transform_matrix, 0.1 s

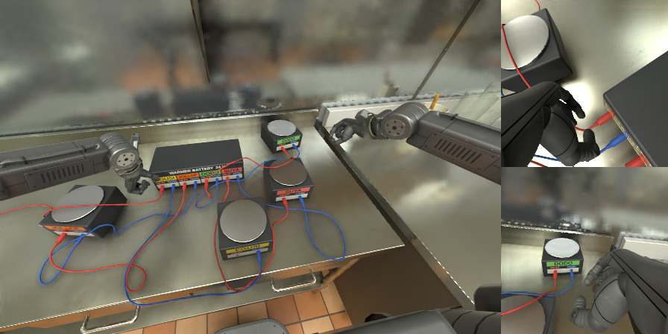R 561 -357 210, 20 50 -84, 94 -34 2, 9, tips 14 24 91, 15 55 92, 5 37 63, -8 34 55, -18 33 49. L 578 242 93, 24 -49 -84, -4 -87 49, 9, tips 14 -24 91, 14 -55 92, 5 -36 62, -8 -34 56, -18 -33 50. Base. Head -10 45. Camera 134 -15 566, 70 -12 -71, -17 -98 0
right matrix: 0.272 0.941 0.202 0.561 0.794 -0.338 0.505 -0.357 0.543 0.023 -0.839 0.210; gripper: 0.009; thumb: 0.014 0.024 0.091; index: 0.015 0.055 0.092; middle: 0.005 0.037 0.063; ring: -0.008 0.034 0.055; little: -0.018 0.033 0.049
left matrix: 0.970 -0.041 0.238 0.578 0.083 -0.868 -0.489 0.242 0.227 0.494 -0.839 0.093; gripper: 0.009; thumb: 0.014 -0.024 0.091; index: 0.014 -0.055 0.092; middle: 0.005 -0.036 0.062; ring: -0.008 -0.034 0.056; little: -0.018 -0.033 0.050
base: 0.000 0.000 0.000
head: -0.175 0.784

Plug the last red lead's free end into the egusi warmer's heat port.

right matrix: 0.259 0.947 0.192 0.564 0.799 -0.322 0.509 -0.349 0.543 0.022 -0.839 0.199; gripper: 0.010; thumb: 0.015 0.024 0.090; index: 0.014 0.056 0.092; little: -0.018 0.034 0.049
left matrix: 0.972 -0.057 0.230 0.578 0.064 -0.872 -0.485 0.243 0.228 0.486 -0.843 0.108; gripper: 0.010; index: 0.015 -0.056 0.091; ring: -0.008 -0.034 0.055; little: -0.017 -0.033 0.049
